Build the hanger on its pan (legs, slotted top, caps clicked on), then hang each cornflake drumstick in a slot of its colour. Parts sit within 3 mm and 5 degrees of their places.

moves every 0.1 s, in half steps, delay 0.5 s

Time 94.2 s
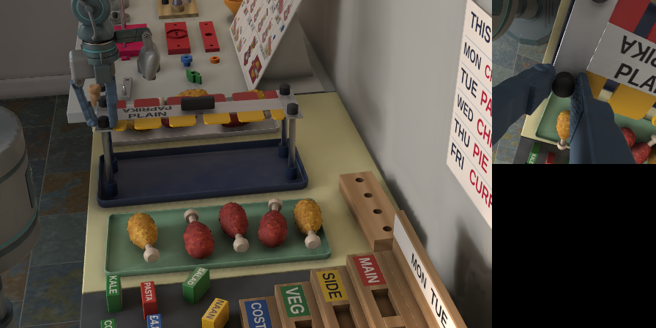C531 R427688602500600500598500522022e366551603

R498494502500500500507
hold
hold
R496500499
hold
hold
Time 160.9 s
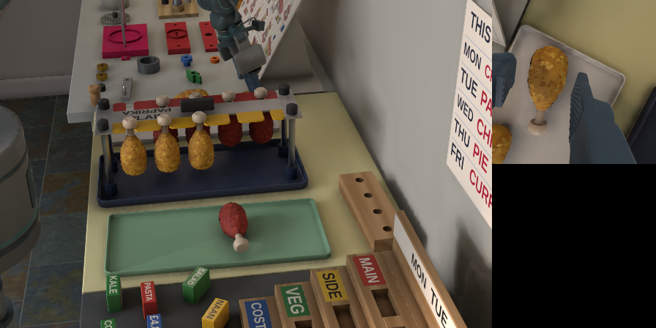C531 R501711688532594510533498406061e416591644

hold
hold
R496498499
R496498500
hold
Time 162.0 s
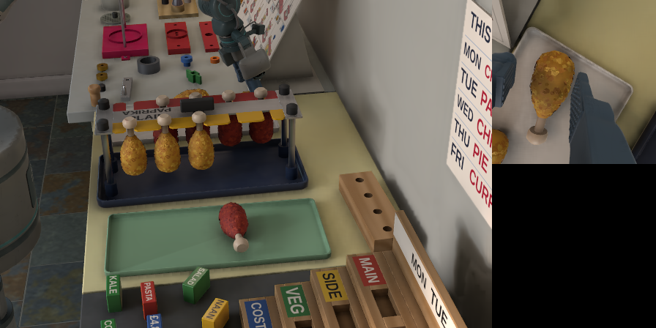C531 R502714689532594513537500407061e417592645

R499540497
R498526499
R497510501
hold
R498496499
R498496499500500500485
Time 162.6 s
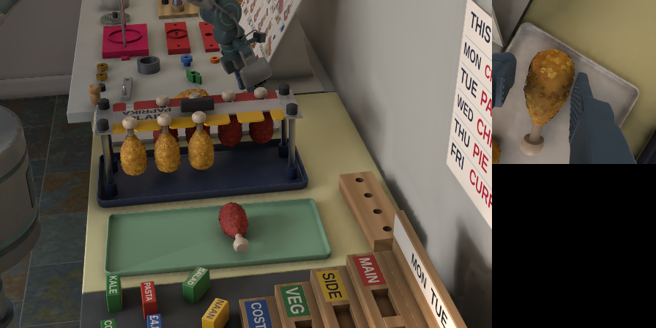C531 R502720689532594513538500407061e419596646

hold
hold
hold
R496498498
hold
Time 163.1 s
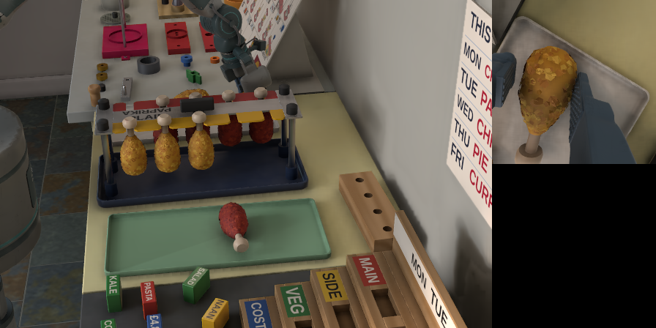C531 R502724689532594513538500407061e420599646

R498498499500500500494
hold
R499498497
hold
hold
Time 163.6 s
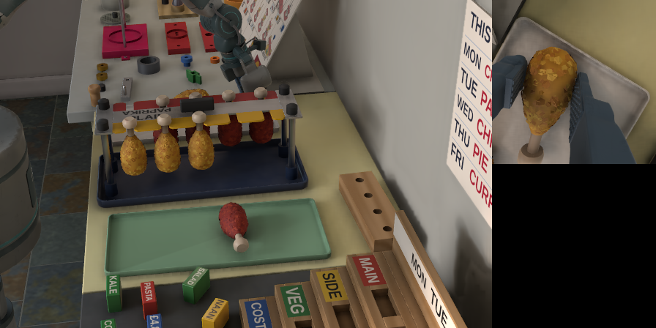C531 R502724690532594513538500407051e420599646

R499482497
R497464497500502500500
R490430492505508504500
R480406481512520509500
R465398461522540517500
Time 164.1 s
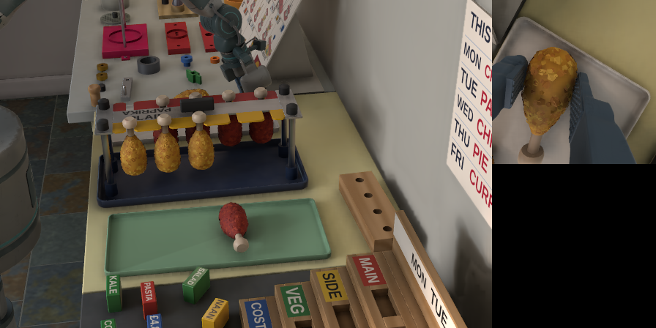C531 R502724690532594513537500407050e420599646

R450410447530556526500
R444428437532566531500
R445442434531570534500
R454448425530570534500
R468446410531570533500
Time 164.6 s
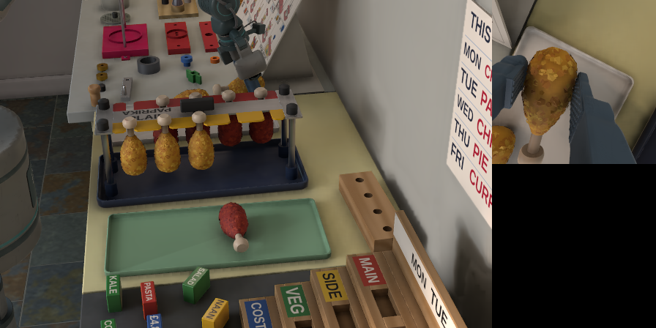C531 R500710687530594515528506404050e416591643

R486442395528570528500
R503440386526568523500
R518440381524562518500
R528444381523554512500
R538448381521548510500
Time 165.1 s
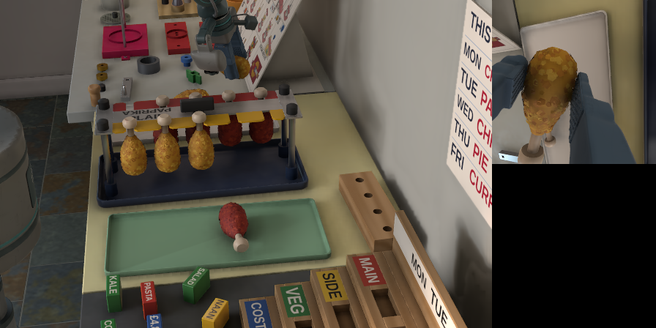C531 R487694670517595528466532411050e407574628

R541456381521542509500
R535472379523534516500
R527492376526524522500
R513518378529508531500
R500542385531496538500
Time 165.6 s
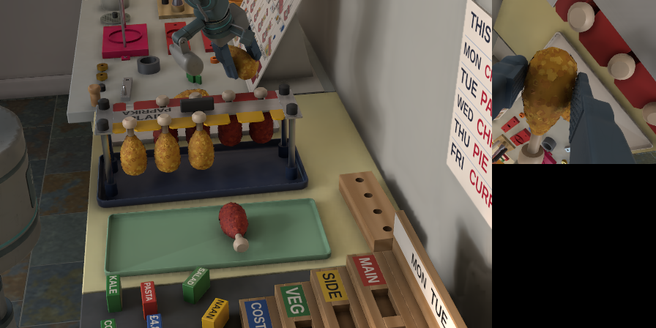C531 R491679641520589540422539452050e401566610

R485564400534482541500
R473578415535474541500
R466582431536470537500
R465580447536470536500
R464576465539470534500
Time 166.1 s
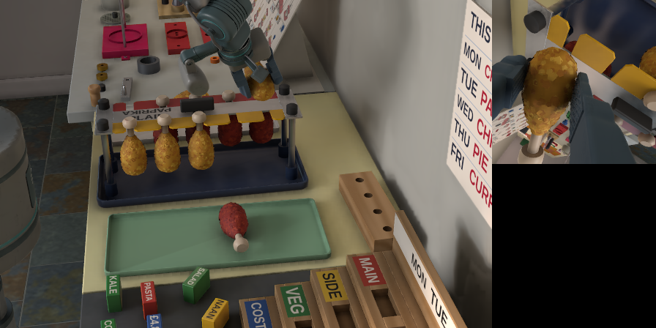C531 R498677610512582555407529477050e408572592

R462572486538472531500
R464558517533480524500
R467540546524486518500
R478520554515492511500
R487508546
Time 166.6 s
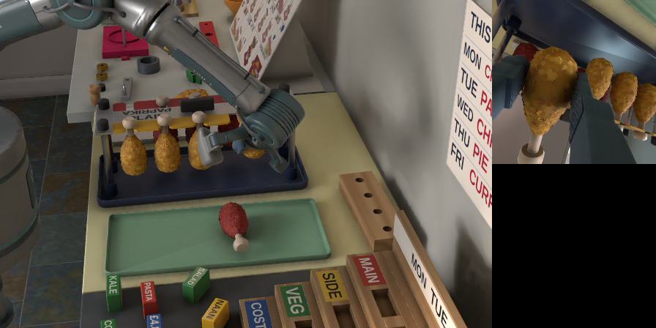C531 R491699589467555577409504458050e434618569

R493498524
R495496509
hold
hold
hold
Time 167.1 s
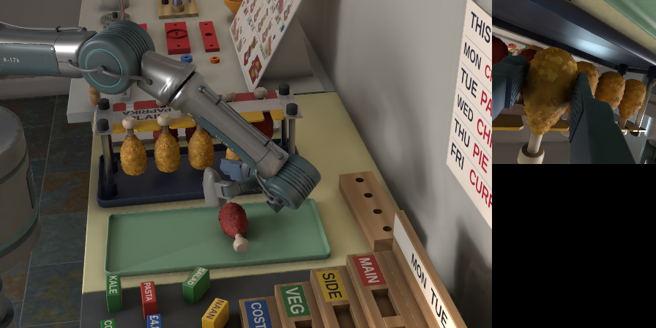C531 R485710596451534580415500448050e439638570

hold
R496496502
R496494502
hold
R496496502
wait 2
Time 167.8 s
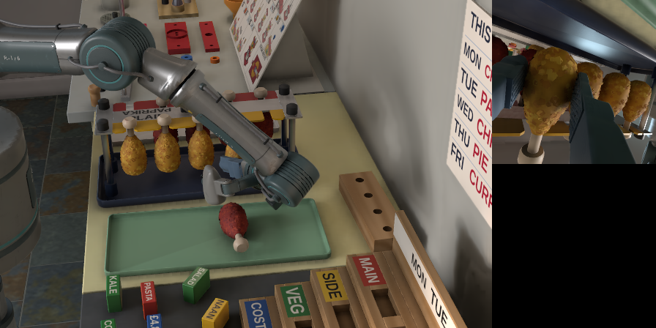C531 R485710598451535580414500448050e439636571

R493498515
R490498529
R487496541
R489496542
R493498535
R495502525
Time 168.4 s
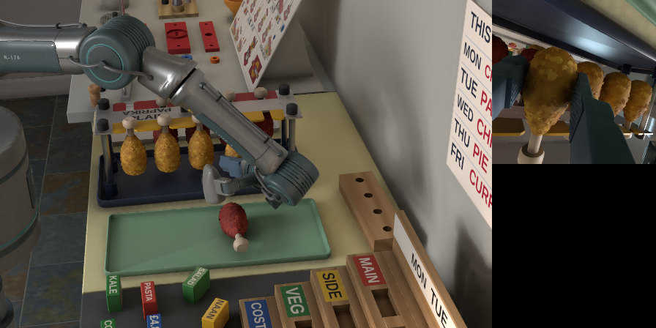C531 R485710599451535580414500448050e439636571

hold
hold
R497496501
hold
R496498502500500500510
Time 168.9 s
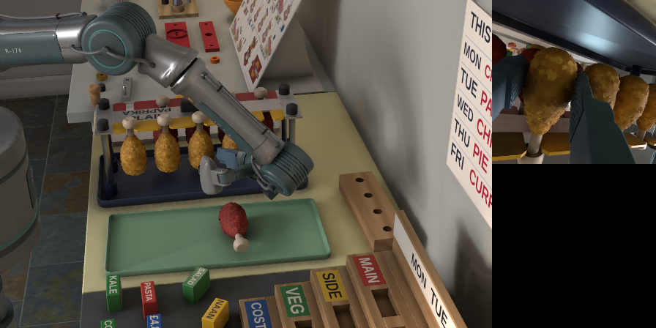C531 R483710608451535580414500448050e440631576

R497498501500500500508
hold
R497496501
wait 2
R496496500
R497496493
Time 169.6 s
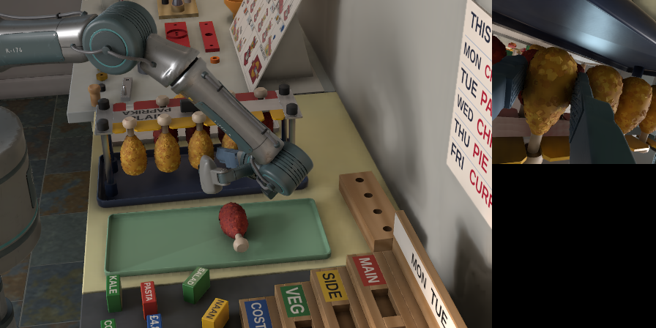C531 R483710608451534580414500448056e440631576

R508498475
R519498456498500499503
R524500440490502497500
R518500434479504492500
R500504440461508487500
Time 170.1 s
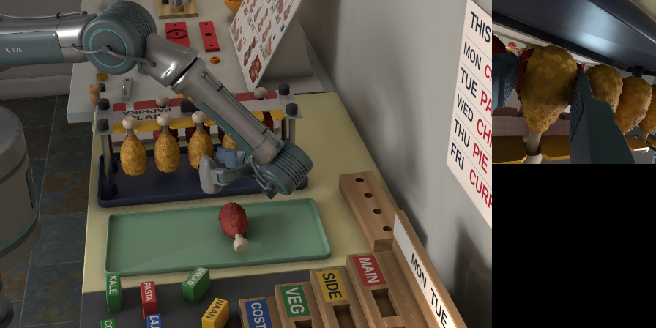C531 R482710608451534580414500448058e440631576

R483506448448510483500
R476506440433514477500
R478506423427518471500
R484496408424522469500
R488486407426522468500
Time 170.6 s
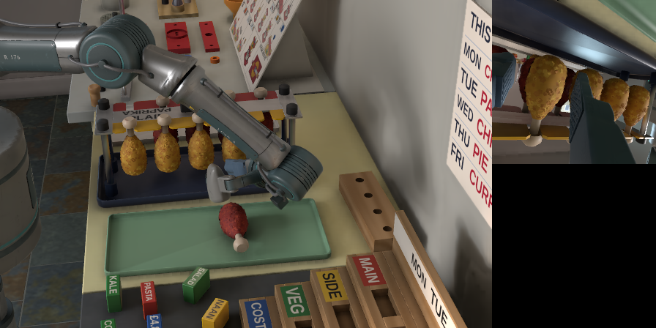C531 R488711595454544577413498450061e439635571

R492484418436520470500
R493490436451516474500
R496508460469510484500
R498520481483504492500
R499518494
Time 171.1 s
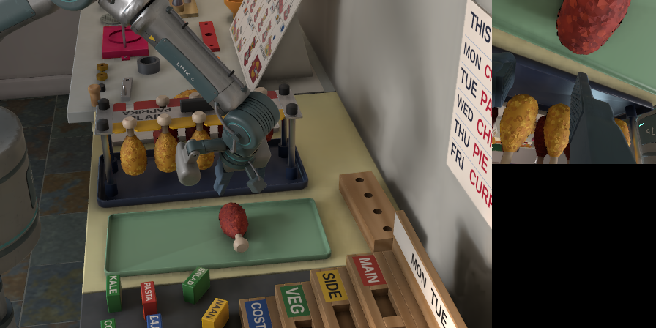C531 R483712576479588543405493468061e427600573

R498506500
hold
hold
R498506502
R498516502
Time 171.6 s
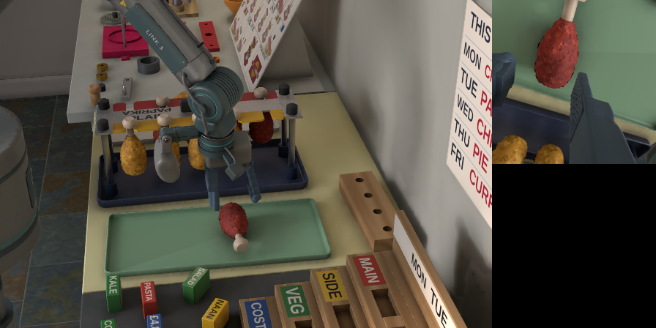C531 R482714564497599516402501479061e418585577

R495534503
R495544503
R498540502
R502526500498502500485
hold
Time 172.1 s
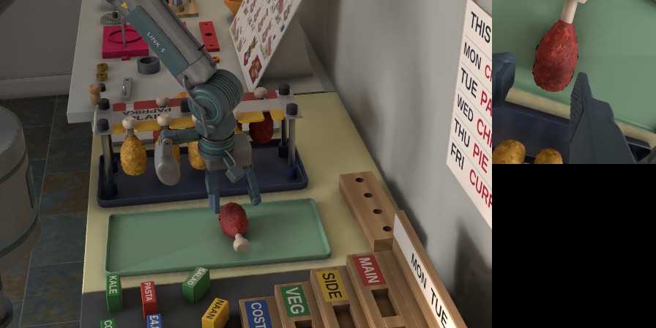C531 R482715564497599515402501479061e418586577

R500502502
hold
hold
hold
hold
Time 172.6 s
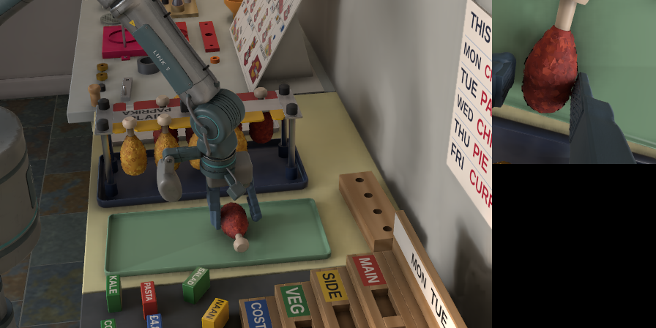C531 R482724564497599515402500480061e422591576

hold
hold
R496482501500500500494
R496464501
R497430505498504500500
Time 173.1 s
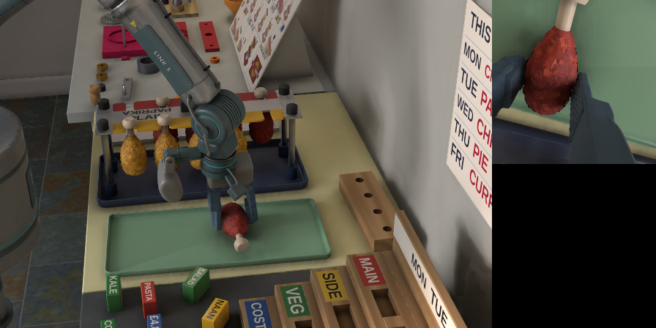C531 R483725564497599515402500480051e422591576

R493404515493508503500
R488386528484520507500
R483382542476530510500
R478386558468538510500
R472396568463540508500
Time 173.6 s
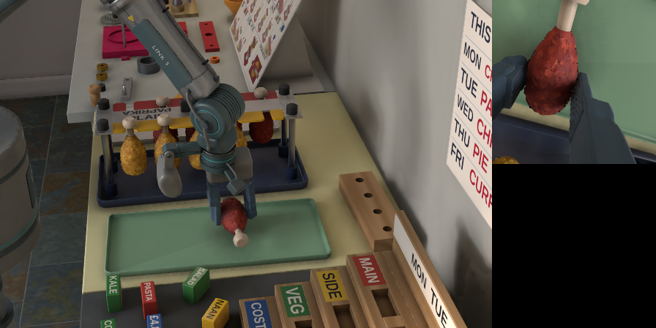C531 R483720564497599514402500480050e421589576

R458412578460534496500
R447428587457522485500
R434444592458508474500
R429456594458498469500
R426468590461490467500
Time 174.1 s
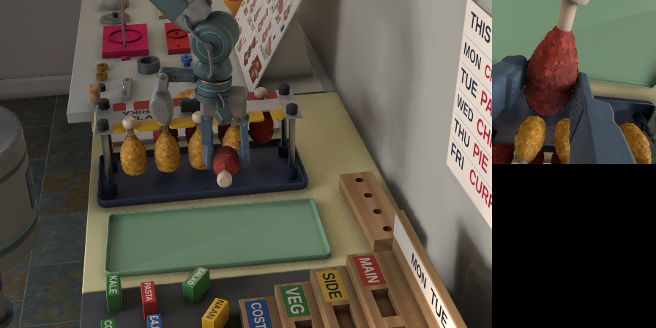C531 R479693574493600497400493504050e409573589

R427478589460486468500
R425486588458482468500
R424490591454480469500
R423498592453478472500
R421510593449478477500
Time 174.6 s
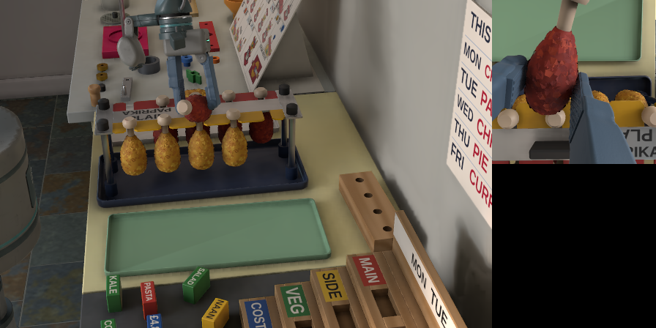C531 R464678597510591461403517515050e388558608

R425528590447482486500
R429546586445486495500
R442568576446490506500
R451588562449494517500
R462604540454498528500
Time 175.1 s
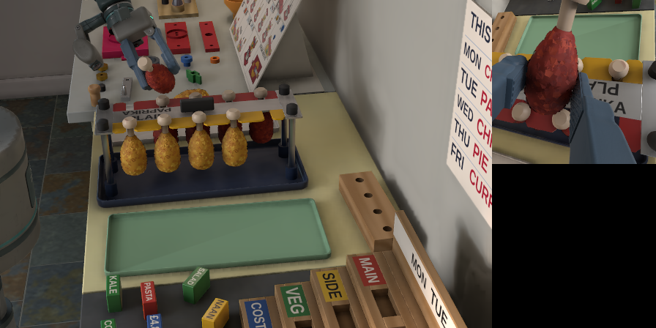C531 R445675620542563435411544485050e376556626

R470606518459502531500
R481588483468504526500
R490564456477502519500
R498532445489502511500
R500512456496502505500
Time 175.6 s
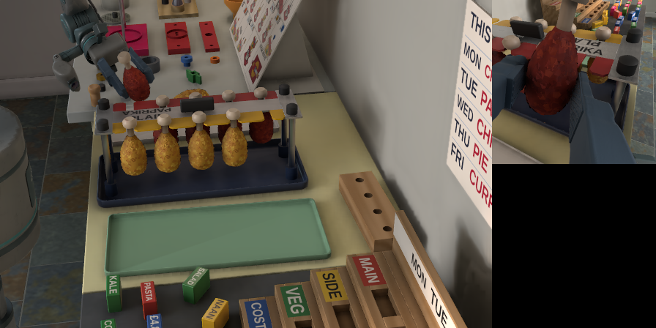C531 R430691641550530419414528457050e382579665

R501500475
hold
hold
hold
hold
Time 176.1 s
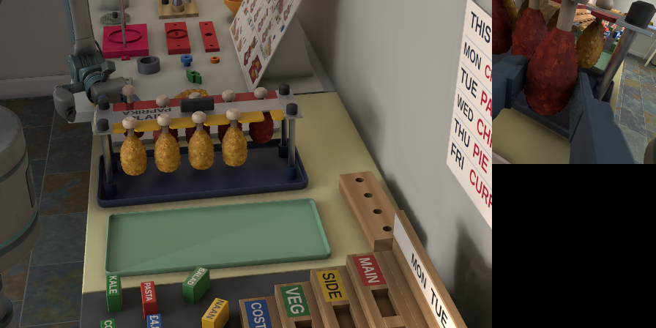C531 R427709635545519413411502455050e390603680

hold
R500498496
R501500494
hold
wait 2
R499496482
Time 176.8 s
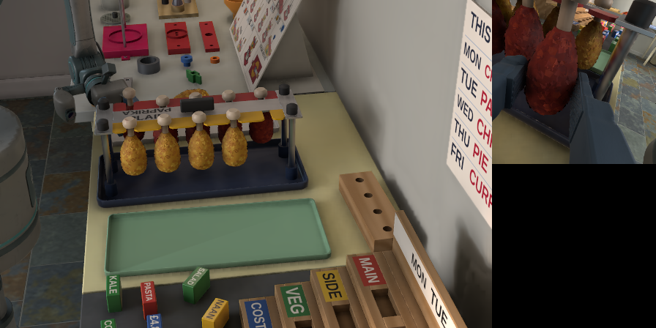C531 R427709633544519412411502455050e392603679

R501494468
R502496455
R504498456
R504500465
R504502476
hold
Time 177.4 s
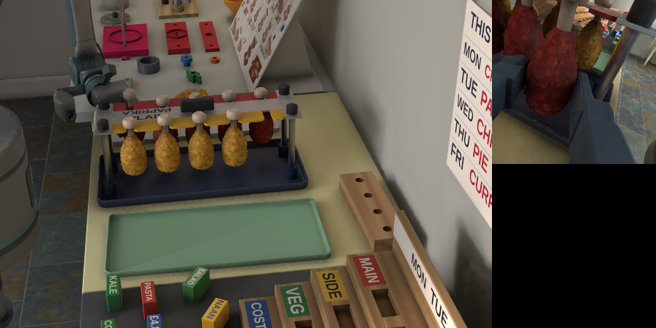C531 R427709632544519412411502455050e392603679

hold
R499498497
hold
R499498497500500500510
R499498497500500500506
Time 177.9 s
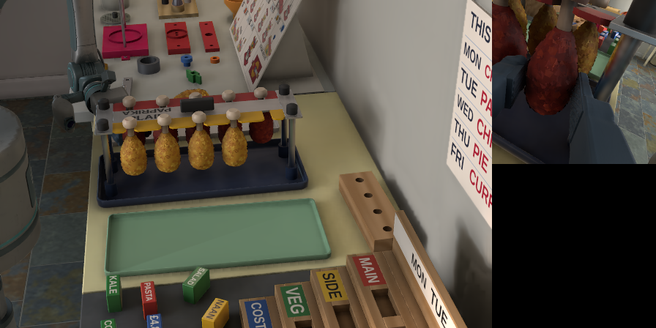C531 R429709623544519412411502455050e397602676

hold
hold
hold
hold
hold
hold
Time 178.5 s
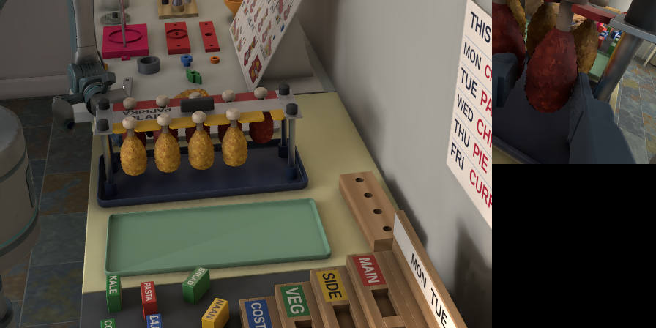C531 R429709623544519412411502455058e397603676

R496498498
R495498502
R486498518
R479498534500500500504
R476498540503500503500
R481500535504500511500
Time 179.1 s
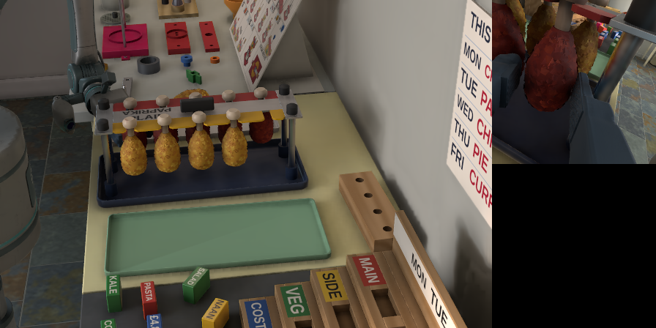C531 R429709622544519412411502455056e397603676

R489506528515500529500
R496512523524500548500
R504514521533496561500
R511512528537492565500
R523502552543484563500
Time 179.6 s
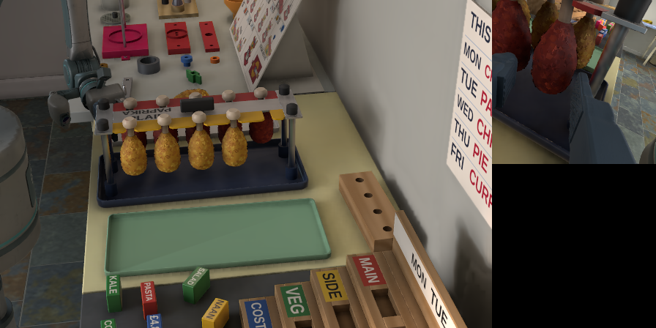C531 R425709630544521413411501455060e392602679

R536494576547478557500
R547484597549470548500
R554480606548464540500
R557480606546460535500
R557486597539458533500
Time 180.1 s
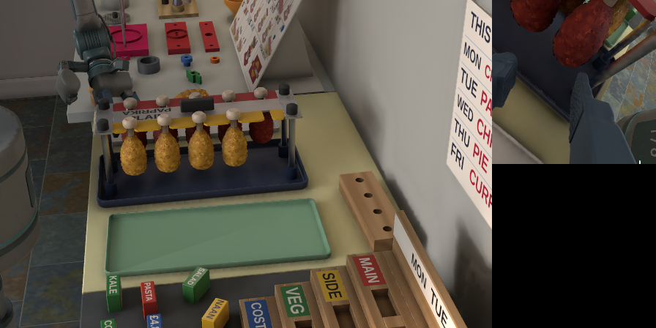C531 R425713637529558424419472448060e390586668

R554494587535456530500
R550498579530454526500
R546502575527452525500
R545506569526450522500
R544514566525450518500
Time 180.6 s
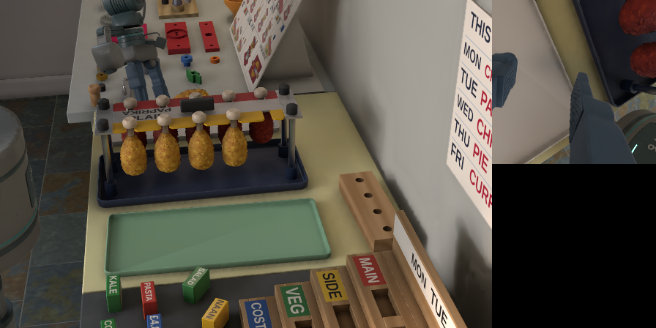C531 R438709662516591461452473417060e389572651

R539522557523456514500
R524526540518468510500
R510526521510482505500
R501516506
R498506500502498500500
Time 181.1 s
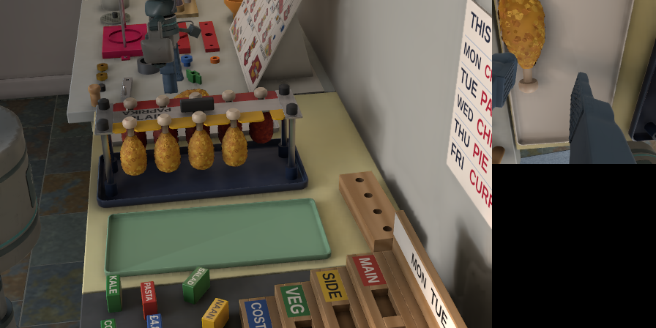C531 R451709683505599489495489401060e396575648

hold
hold
R498506498
R498518498
R498534498
